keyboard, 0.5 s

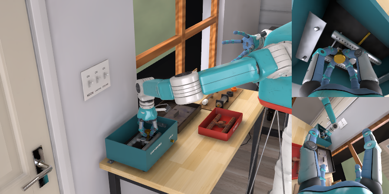R 387 475 1514, -88 7 -46, -47 -9 88, 126, tips 0 -73 123, 72 0 123, 0 72 123, -72 0 123. L -18 755 1256, 0 100 0, 75 0 -66, 22, tips 0 16 122, 19 0 122, 0 -19 122, -16 0 123. Base. Camera 824, -2 42 91, 100 4 0

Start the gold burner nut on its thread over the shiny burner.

L> e8 z8 thumb 0 9 2 index 12 1 4 middle -1 -13 4 ring -11 1 4
